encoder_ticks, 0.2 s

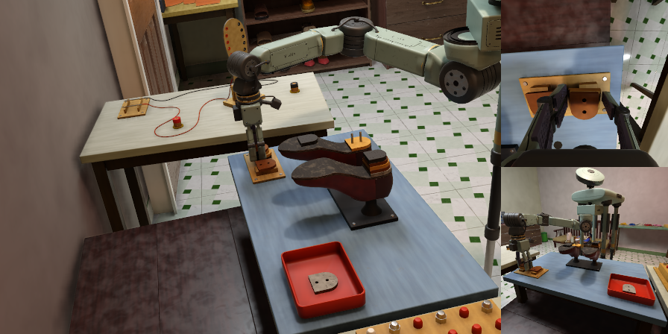R joints 45 98 -88 89 -82 92 -151, 786 -2 42, 0 0 -100, 26 -97 0, 60. Torso joints 519. Base. Camera 474 1364 757, 21 -85 -48, -98 -16 -13
2561,3168,1042,3058,1120,3090,329,60,519,0,0,2048

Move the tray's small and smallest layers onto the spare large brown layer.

2560,3173,1047,3055,1126,3096,328,60,519,0,0,2048
